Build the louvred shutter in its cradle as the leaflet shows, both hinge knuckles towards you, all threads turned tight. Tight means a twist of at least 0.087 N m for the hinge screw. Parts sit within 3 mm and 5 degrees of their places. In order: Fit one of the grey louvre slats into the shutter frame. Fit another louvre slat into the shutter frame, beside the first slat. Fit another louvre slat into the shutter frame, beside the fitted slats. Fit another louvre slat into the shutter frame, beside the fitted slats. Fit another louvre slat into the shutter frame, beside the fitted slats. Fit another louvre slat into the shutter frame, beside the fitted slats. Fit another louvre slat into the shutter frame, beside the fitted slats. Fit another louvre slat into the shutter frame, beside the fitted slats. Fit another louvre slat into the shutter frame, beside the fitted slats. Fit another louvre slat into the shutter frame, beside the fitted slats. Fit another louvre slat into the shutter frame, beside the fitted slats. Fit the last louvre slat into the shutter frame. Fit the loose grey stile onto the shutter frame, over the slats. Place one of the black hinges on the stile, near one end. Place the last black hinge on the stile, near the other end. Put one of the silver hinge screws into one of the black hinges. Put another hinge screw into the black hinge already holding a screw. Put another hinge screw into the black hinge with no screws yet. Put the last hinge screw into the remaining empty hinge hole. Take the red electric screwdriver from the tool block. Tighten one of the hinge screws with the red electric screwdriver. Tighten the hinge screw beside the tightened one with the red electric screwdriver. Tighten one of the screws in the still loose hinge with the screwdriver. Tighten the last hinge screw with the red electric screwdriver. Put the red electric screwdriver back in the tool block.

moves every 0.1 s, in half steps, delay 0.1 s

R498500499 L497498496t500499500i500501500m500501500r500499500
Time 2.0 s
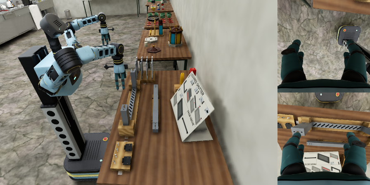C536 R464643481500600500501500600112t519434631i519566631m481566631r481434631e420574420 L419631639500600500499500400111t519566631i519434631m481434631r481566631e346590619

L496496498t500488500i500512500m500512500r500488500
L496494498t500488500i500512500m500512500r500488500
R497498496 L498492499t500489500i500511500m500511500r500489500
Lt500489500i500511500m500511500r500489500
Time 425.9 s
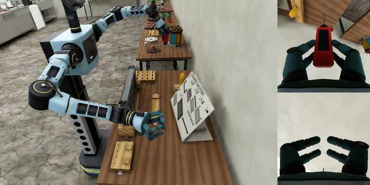C536 R520626364590500457543500590013t519485609i519515609m481515609r481485609e402591383 L549608596549586515471500596035t519525630i519474631m481474630r481526630e454569623

hold
hold
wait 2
L496500498
hold
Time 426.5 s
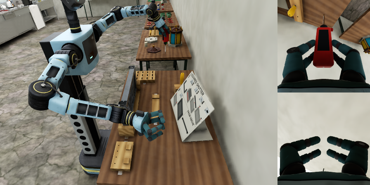C536 R520626364590500457543500590013t519485609i519515609m481515609r481485609e402591383 L549607597550585516470500595035t519525630i519474631m481474630r481526630e454569622

hold
hold
B500500499
B502503491
B506507475
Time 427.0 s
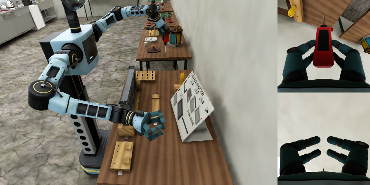C536 R520626364590500457543500590013t519485609i519515609m481515609r481485609e402591383 L549608596550585516470500595035t519525630i519474631m481474630r481526630e454569622

B511511457
L502500501 B514514443
B516517434
B517518430
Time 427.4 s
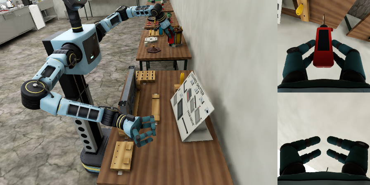C536 R507626354585500448552500585013t519485609i519515609m481515609r481485609e392591386 L561608582551585510481500598035t519525630i519474631m481474630r481526630e470569618

B517517432
B515515440
B511512453
B507508469
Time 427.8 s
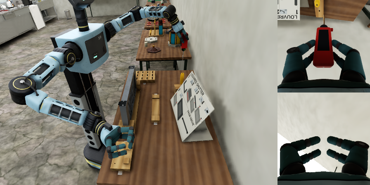C536 R483626341574500432568500574013t519485609i519515609m481515609r481485609e376591394 L580608555552586500500500600035t519525630i519474631m481474630r481526630e496569608

hold
hold
hold
hold
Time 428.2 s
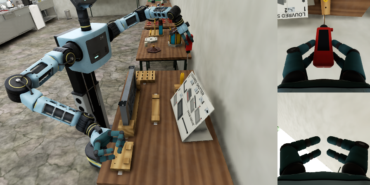C536 R476626338570500429571500570013t519485609i519515609m481515609r481485609e371590397 L584608546552586498505500600035t519525630i519474631m481474630r481526630e503569604

hold
hold
hold
hold
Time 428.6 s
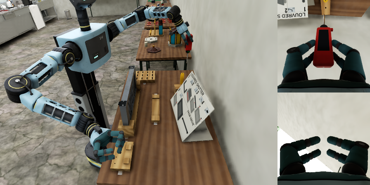C536 R476626338570500429571500570013t519485609i519515609m481515609r481485609e371591397 L584608546552586498505500600035t519525630i519474631m481474630r481526630e503569604

hold
L515512505
L538532509
L563556512
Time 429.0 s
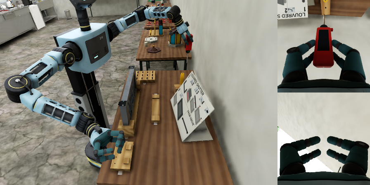C536 R475626338570500429571500570013t519485609i519515609m481515609r481485609e371591397 L584608546552585497505500600035t519525630i519474631m481474630r481526630e503569603

L574572513
L563590512
L541602511498500499500
L519612507e515532483
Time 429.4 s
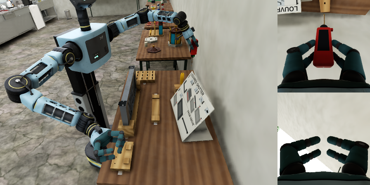C536 R476626338570500428572500570013t519485609i519515609m481515609r481485609e371591397 L597622548551586497505500600035t519525630i519474631m481474630r481526630e508574597

L505616504
L498618504
L496616503
L497602501
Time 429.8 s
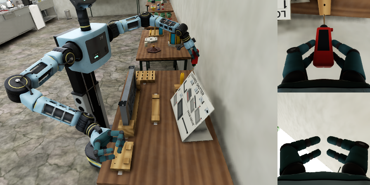C536 R475626338570500429571500570013t519485609i519515609m481515609r481485609e371591397 L599639549551586497505501600035t519525630i519474631m481474630r481526630e509579596

L496578500
L495546502
hold
hold
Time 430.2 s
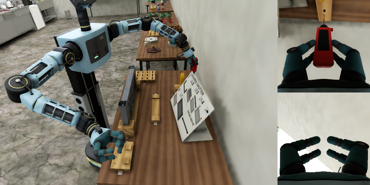C536 R476626338570500429571500570013t519485609i519515609m481515609r481485609e371591397 L599655549551586497505501600035t519525630i519474631m481474630r481526630e511584594

L496498500
Lt499480494i501534485m501532486r501466485
L497500501500498500500
L497510501502494501500
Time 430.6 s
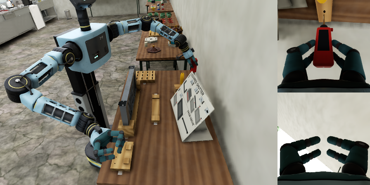C536 R476626338570500429571500570013t519485609i519515609m481515609r481485609e371591397 L599656549552586497505501600035t519525630i519474631m481474630r481526630e511584594

L497524501502490501500
L497532501
L497534501
L497536501e506510483
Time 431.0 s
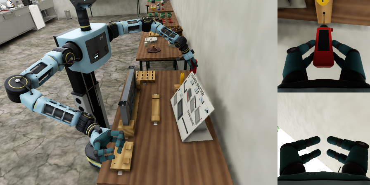C536 R476626338570500429571500570013t519485609i519515609m481515609r481485609e371591397 L599660549551586500500500600035t518526630i519474631m481474630r481526630e512587591

L497540501
L496550503
L495558502
L497556501
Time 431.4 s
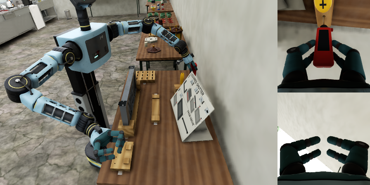C536 R476626338570500429571500570013t519485609i519515609m481515609r481485609e371591397 L599667549551586500500500600035t518526630i519474631m481474630r481526630e512588589

L497546501
L497530501
L495518502
hold
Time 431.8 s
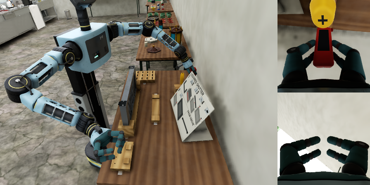C536 R476626338570500429571500570013t519485609i519515609m481515609r481485609e371591397 L599676549551586500500500600035t518526630i519474631m481474630r481526630e513593586

hold
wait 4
L497494501
hold
hold
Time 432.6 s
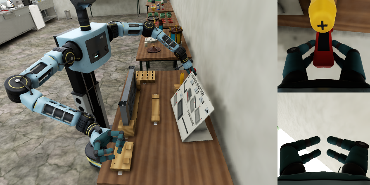C536 R476626338570500429571500570013t519485609i519515609m481515609r481485609e371591397 L599677549551586500500500600035t518526630i519474631m481474630r481526630e513593586

hold
L497498501t500485496i500527490m500525491r500474490
Lt500495499i500509498m500509498r500491498
Lt500501500i500499500m500499500r500501500
Lt500503500i500497500m500497500r500503500
Lt500505500i500495500m500495500r500505500
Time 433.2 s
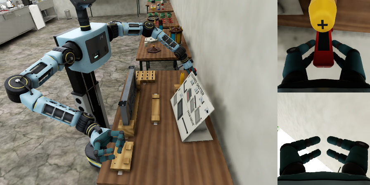C536 R476626338570500429571500570013t519485609i519515609m481515609r481485609e371591397 L599677549551586500500500600038t518527631i519473631m481473631r481527631e513594586

Lt500517500i500483500m500483500r500517500
L496500503t500524500i500476500m500476500r500524500
Lt500519500i500481500m500480500r500519500
hold
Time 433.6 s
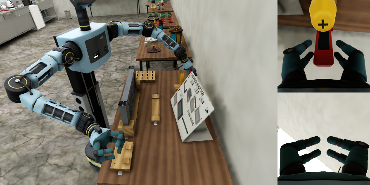C536 R475626338570500429571500570013t519485609i519515609m481515609r481485609e371591397 L599677549551586500500500600076t518547631i519454632m481455631r481545631e513593586

Lr500504500
hold
L497498501
L496494500
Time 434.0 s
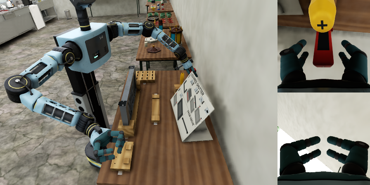C536 R475626338570500429571500570013t519485609i519515609m481515609r481485609e371591397 L599677549551586500500500600087t518552631i519448631m481448631r481552631e513593586

L487478500
L473458500
L453432502
Re500504500 L433414501e475448566
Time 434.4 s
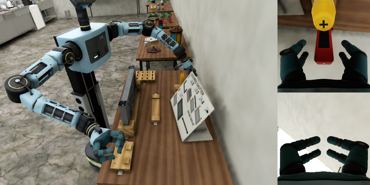C536 R476626338570500429571500570013t519485609i519515609m481515609r481485609e371591397 L597674549551586500500500600088t518552631i519448631m481448631r481552631e512592588

L413408500
L402414500
L396420499
L396426499
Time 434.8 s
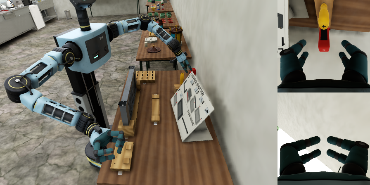C536 R475626338570500429571500570013t519485609i519515609m481515609r481485609e371591397 L584660548552585500500500600088t518552631i519448631m481448631r481552631e507584601

L410438499
L428450501
L455470501
hold
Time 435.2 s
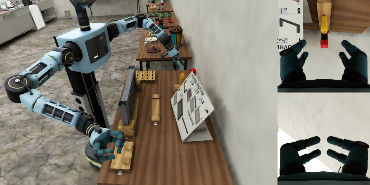C536 R475626338570500429571500570013t519485609i519515609m481515609r481485609e371591397 L568648548552585500500500600088t518552631i519448631m481448631r481552631e500582611

hold
hold
hold
hold
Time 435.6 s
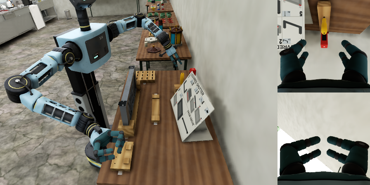C536 R475626338570500429571500570013t519485609i519515609m481515609r481485609e371591397 L566647548551586500500500600088t518552631i519448631m481448631r481552631e499582612

hold
hold
hold
hold
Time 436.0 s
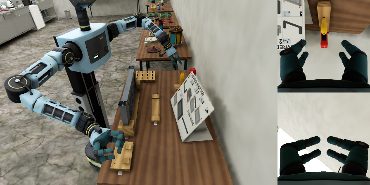C536 R475626338570500429571500570013t519485609i519515609m481515609r481485609e371591397 L566647548551586500500500600088t518552631i519448631m481448631r481552631e499582612

hold
hold
hold
hold
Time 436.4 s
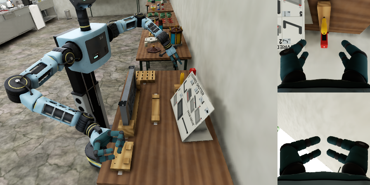C536 R475626338570500429571500570013t519485609i519515609m481515609r481485609e371591397 L566647548551586500500500600088t518552631i519448631m481448631r481552631e499582612

done
